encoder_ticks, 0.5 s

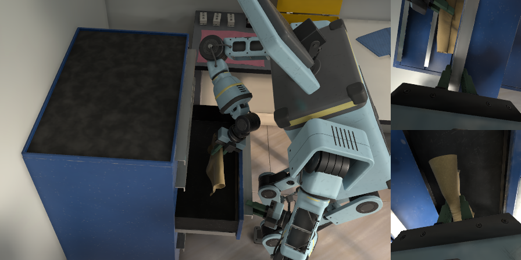R joints 112 15 -128 130 -149 85 40, 358 -81 683, 49 -1 -87, -87 -1 -49, 19. L joints 47 35 -118 99 -90 -94 28, 229 115 623, 94 -33 1, 1 0 -100, 24. Torso joints 343. Base. Camera 406 990 1961, 3 -68 -73, -100 -6 3
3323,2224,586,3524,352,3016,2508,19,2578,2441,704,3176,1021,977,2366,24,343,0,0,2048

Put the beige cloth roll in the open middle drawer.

3237,2194,515,3362,237,2937,2524,10,2578,2442,702,3176,1020,977,2362,12,343,0,0,2048
